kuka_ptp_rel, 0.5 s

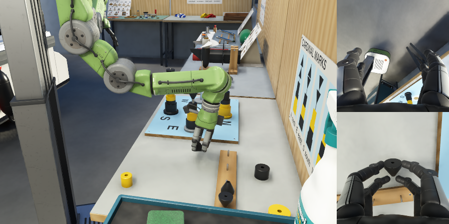R joints 13 1 29 63 137 129 63, 458 -267 50, -15 9 -98, 52 85 0, 32, tips 18 -24 146, 18 25 146, -18 13 143, -18 -14 143. L joints 82 -11 78 48 116 152 -132, 146 622 257, 0 0 -100, 97 23 0, 126, tips 18 74 147, 18 -74 147, -18 -74 147, -18 74 147. Torso joints 807. Base. Camera 158 -1181 598, 18 90 -40, 98 -20 -1

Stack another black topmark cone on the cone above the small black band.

R: PTP_REL {A1 -4.68, A2 -13.47, A3 -1.78, A4 19.63, A5 3.28, A6 -19.65, A7 19.93}
R: GRIP(17.8)
R: SET_thumb({thumb_x 0.0, thumb_y 0.0, thumb_z 0.7})
R: SET_index({index_x 0.0, index_y -0.5, index_z 0.0})
R: SET_middle({middle_x 0.0, middle_y -1.0, middle_z -0.4})
R: SET_ring({ring_x 0.0, ring_y 0.0, ring_z 0.4})
L: PTP_REL {A1 -0.12, A2 0.02, A3 -0.04, A4 0.02, A5 -0.04, A6 0.00, A7 0.10}
